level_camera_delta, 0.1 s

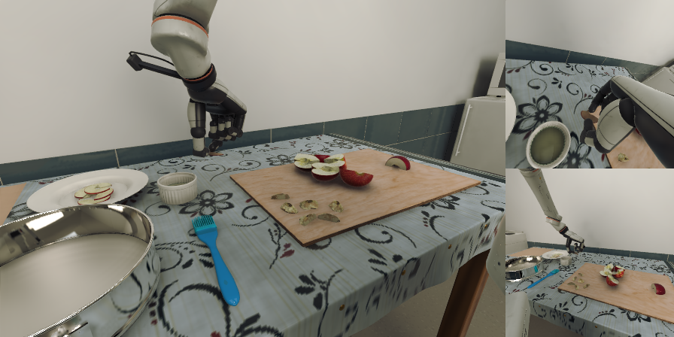R -109 184 598, -8 100 4, 34 -1 94, 8, tips 24 46 155, 25 86 156, 9 64 91, -14 60 82, -31 59 74. Camera 273, -1 35 94, 100 2 0

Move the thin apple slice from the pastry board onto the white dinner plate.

R436501498501493503492t500504499i501497498m500500500r500500500l501500500
